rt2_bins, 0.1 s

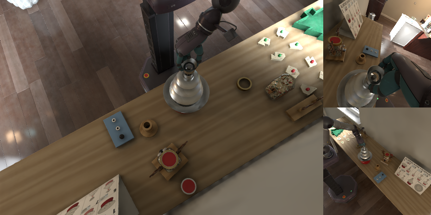R 476 -151 1171, 20 -4 -98, -20 -98 0, 25, tips 16 18 124, 15 72 125, 6 45 63, -10 43 56, -22 42 51. Base. Camera 769 -374 1776, -32 10 -94, 48 88 -7

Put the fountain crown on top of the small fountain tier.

0 128 128 125 128 128 128 229 128 128 128 128 128 128 128 128 128 128 128 128 128 128 128 128 128 128
